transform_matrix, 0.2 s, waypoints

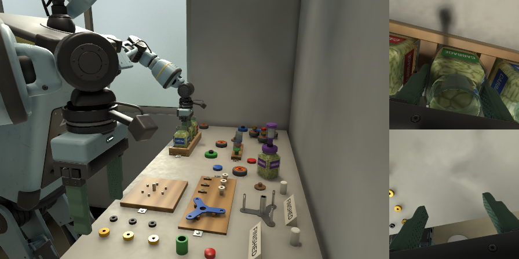R 388 -391 266, -1 1 -100, 0 -100 -1, 80. L 258 609 76, 0 0 -100, 1 -100 0, 66. Base. Camera 605 -724 494, -22 93 -28, 97 22 0
right matrix: 1.000 -0.001 -0.007 0.388 -0.001 -1.000 0.009 -0.391 -0.007 -0.009 -1.000 0.266; gripper: 0.080
left matrix: 1.000 0.011 0.004 0.258 0.011 -1.000 -0.001 0.609 0.004 0.001 -1.000 0.076; gripper: 0.066
base: 0.000 0.000 0.000

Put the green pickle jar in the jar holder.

right matrix: 1.000 -0.001 -0.007 0.388 -0.001 -1.000 0.009 -0.392 -0.007 -0.009 -1.000 0.266
left matrix: 1.000 0.010 0.004 0.258 0.010 -1.000 -0.001 0.609 0.004 0.001 -1.000 0.076; gripper: 0.078
